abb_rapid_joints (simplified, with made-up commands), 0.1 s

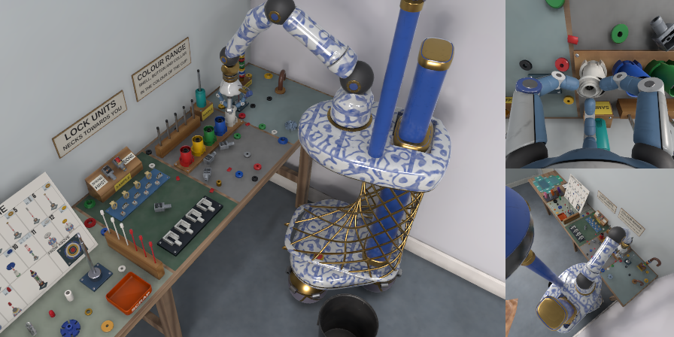R joints -1 48 -9 99 13 33 -61, 539 -50 81, 0 0 -100, 71 71 0, 33, tips 0 -26 132, 21 12 132, -20 12 132. Torso joints 585. Base. Camera -87 1408 1376, 24 -65 -72, -94 -34 0
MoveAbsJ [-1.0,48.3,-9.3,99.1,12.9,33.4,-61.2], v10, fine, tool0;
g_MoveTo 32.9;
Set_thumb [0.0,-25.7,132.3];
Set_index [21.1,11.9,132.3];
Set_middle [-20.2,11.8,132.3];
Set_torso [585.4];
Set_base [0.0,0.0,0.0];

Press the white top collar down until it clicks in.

MoveAbsJ [-1.0,48.4,-9.3,99.1,12.9,33.4,-61.2], v10, fine, tool0;
g_MoveTo 18.2;
Set_thumb [0.0,-23.6,131.3];
Set_index [18.2,10.0,130.5];
Set_middle [-17.2,9.8,131.3];
